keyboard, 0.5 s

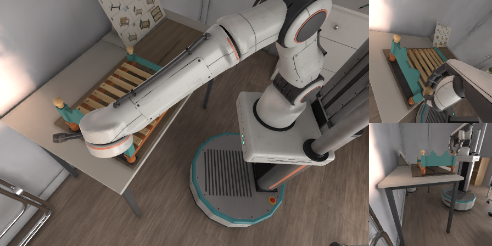R -151 627 338, -1 100 -1, -5 1 100, 23, tips 21 44 177, 34 87 178, 9 89 178, -14 58 84, -30 58 76. Base. Camera 1617, 7 84 54, 100 -8 0

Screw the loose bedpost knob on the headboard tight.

> d1 e49 x14 thumb -1 -12 3 index 1 5 1 middle 1 7 2 ring 0 0 -1 little -1 0 -1
